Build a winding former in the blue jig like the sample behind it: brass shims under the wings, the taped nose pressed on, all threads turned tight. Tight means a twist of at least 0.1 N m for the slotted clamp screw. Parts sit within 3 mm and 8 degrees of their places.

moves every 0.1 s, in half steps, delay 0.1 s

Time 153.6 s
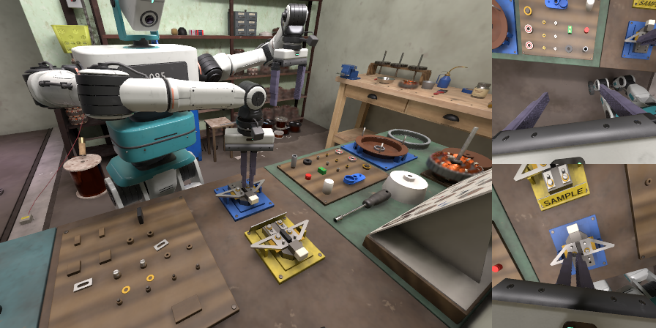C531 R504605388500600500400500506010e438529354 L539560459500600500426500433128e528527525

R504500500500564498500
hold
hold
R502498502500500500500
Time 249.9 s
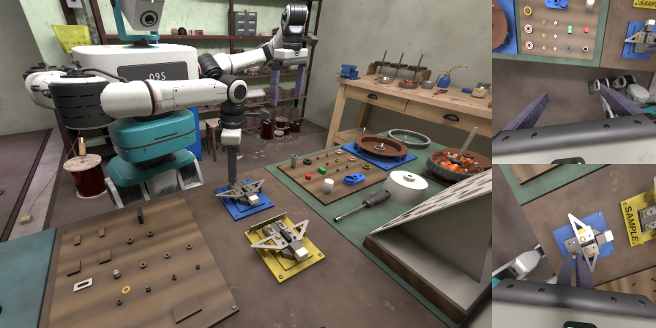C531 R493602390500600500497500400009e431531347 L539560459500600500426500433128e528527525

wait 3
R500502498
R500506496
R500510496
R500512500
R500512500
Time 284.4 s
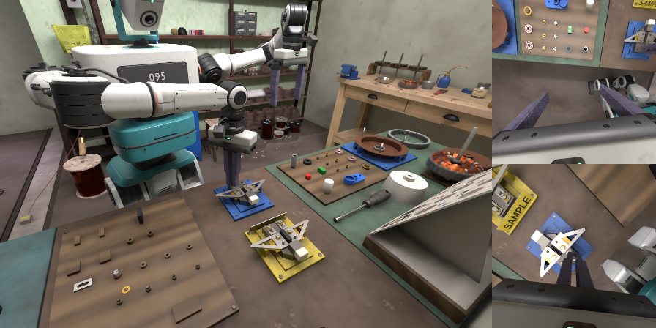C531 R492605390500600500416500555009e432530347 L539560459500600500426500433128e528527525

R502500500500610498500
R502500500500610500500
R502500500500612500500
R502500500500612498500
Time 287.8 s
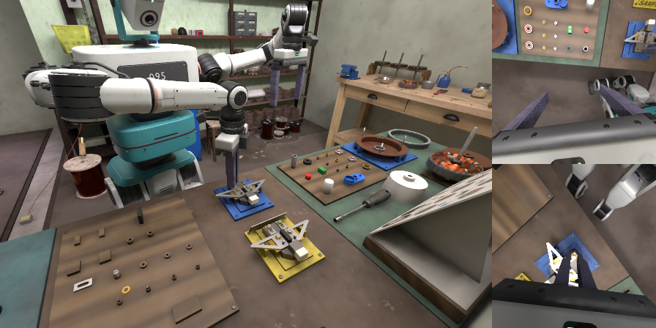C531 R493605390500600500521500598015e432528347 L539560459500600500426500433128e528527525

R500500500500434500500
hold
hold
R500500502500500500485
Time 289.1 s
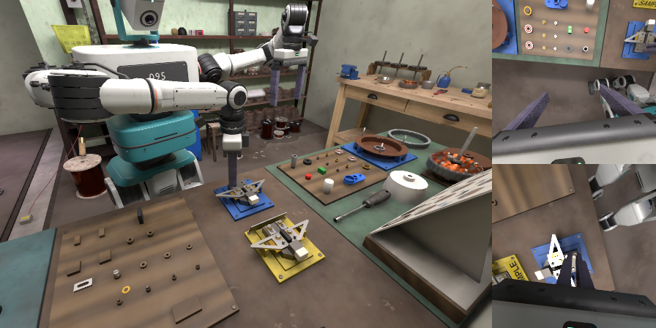C531 R493605390500600500506500600010e432528347 L539560459500600500426500433128e528527525

R500500500500610500500
R500500500500610500500
R500500502500612500500
R500500502500612500500
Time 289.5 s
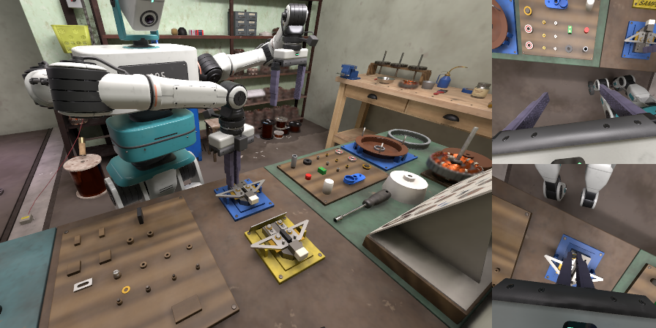C531 R493605390500600500577500563010e432526348 L539560459500600500426500433128e528527525

R500500500500612500500
R502500500500612500500
R502500500500604500500
R502500500500566500500
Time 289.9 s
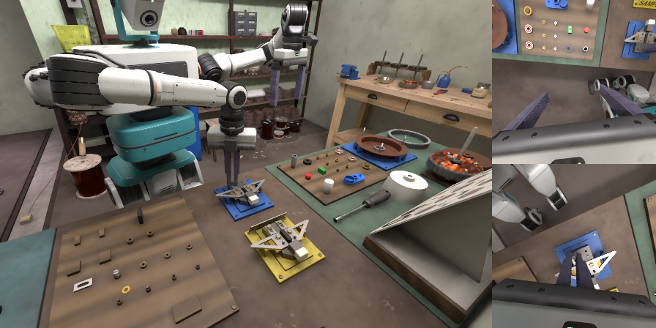C531 R492605390500600500599500486010e432523348 L539560459500600500426500433128e528527525

hold
hold
hold
R500500498500500498510
R500500498500500498506
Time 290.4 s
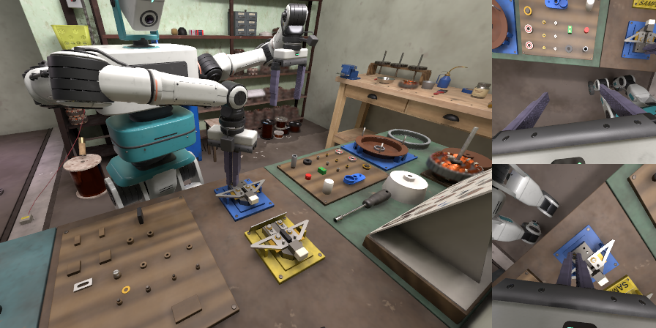C531 R492605390500600500594500467009e432523349 L539560459500600500426500433128e528527525

R500500500500500500500
hold
R500500500
hold
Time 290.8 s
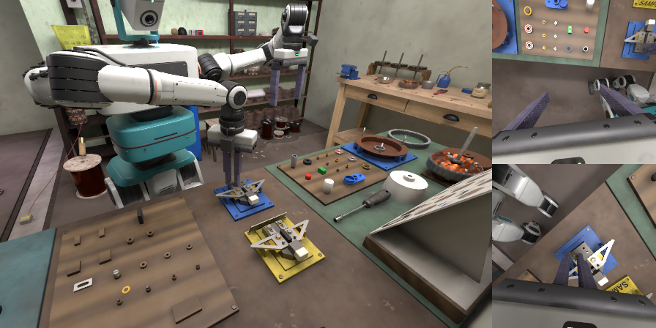C531 R493605390500600500594500467015e432523349 L539560459500600500426500433128e528527525

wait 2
R500496500
R500492500
R500486500
R498480498500500500511
R491476489500506500500
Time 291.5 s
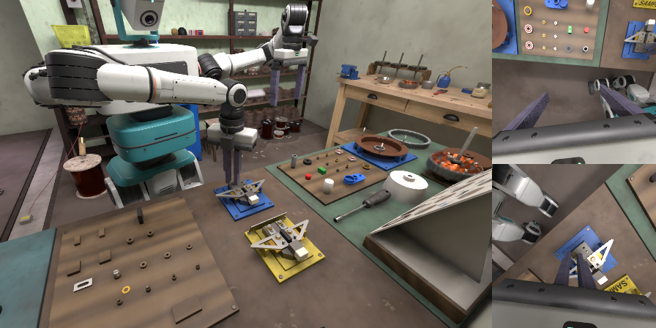C531 R492603390500600500594500467015e431522349 L539560459500600500426500433128e528527525

R480474476500510500500
R462476456500516500500
R443480439500520500500
R429486423500522500500
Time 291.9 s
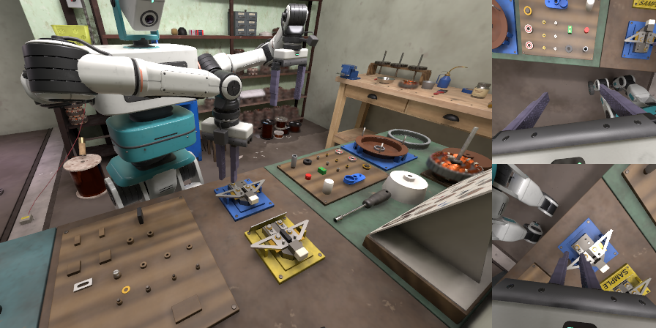C531 R488598385500600500592500460026e426518344 L539560459500600500426500433128e528527525

R421490415500522502500
R419494413500522502500e402490451
R419496413500522502500e397492459
R417498412500522502500e399500467
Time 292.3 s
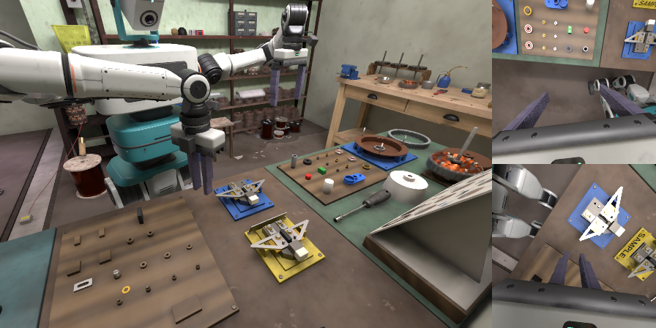C531 R471595367501600500584499445026e405515332 L539560459500600500426500433128e528527525

R418500410500522502500e396506473
R420500411500522502500e395510481
R420502411500522502500e399514489
R420504411500522502500e402516495
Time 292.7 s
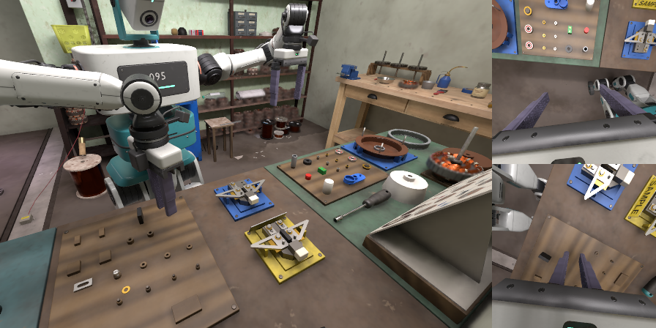C531 R453595347501600500573500432026e382517326 L539560459500600500426500433128e528527525

R417506412500522502500
R419508413500522502500
R421512413498522502500
R432516426498522500500
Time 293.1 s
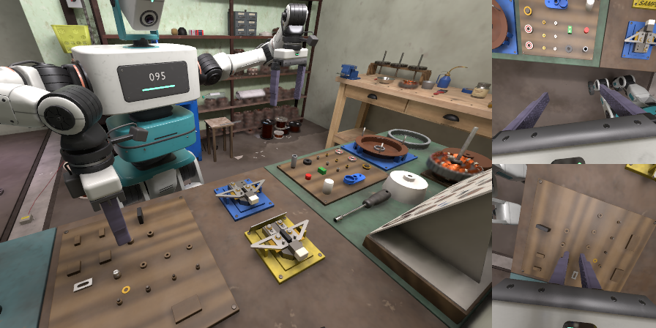C531 R435596328500600501560500420026e360521326 L539560459500600500426500433128e528527525

R445520441498522500500
R465522461500518502500
R482522478500512502500
R493518491
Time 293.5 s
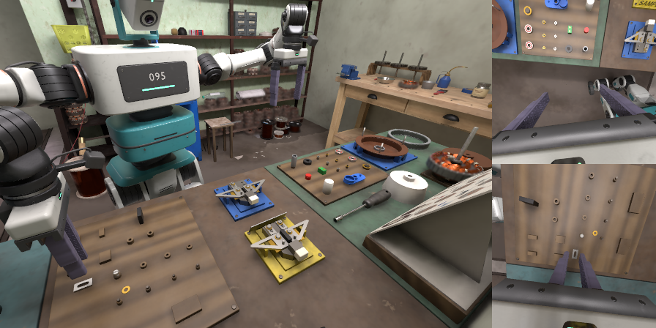C531 R423601315501600501547500412026e349526328 L539560459500600500426500433128e528527525

R498510498498502500500
R500504500
hold
hold
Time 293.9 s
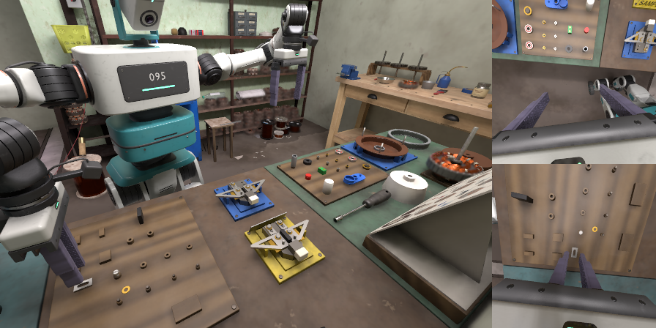C531 R422603314500600500545500411026e349527328 L539560459500600500426500433128e528527525

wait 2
R502510500
R502522498500498500500
R502532498e510500497
R502536500
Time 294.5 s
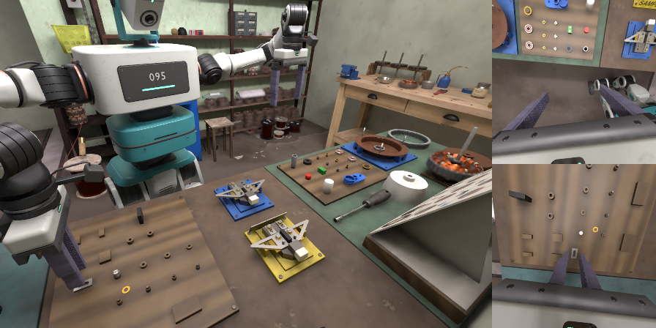C531 R422606314500600500545500411026e349528328 L539560459500600500426500433128e528527525

R500528500
R498518500
R500508500
hold
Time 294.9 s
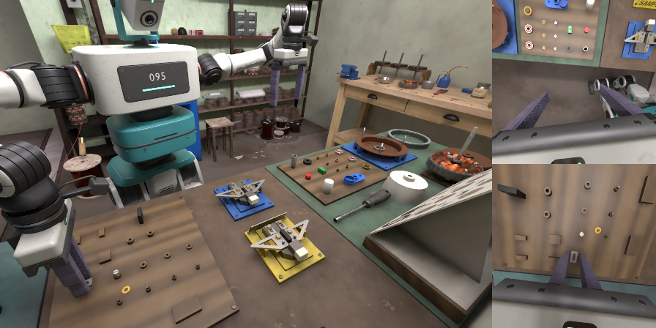C531 R423612313500600500546500411026e350528328 L539560459500600500426500433128e528527525

R500500500
R500500500500500500474
hold
hold
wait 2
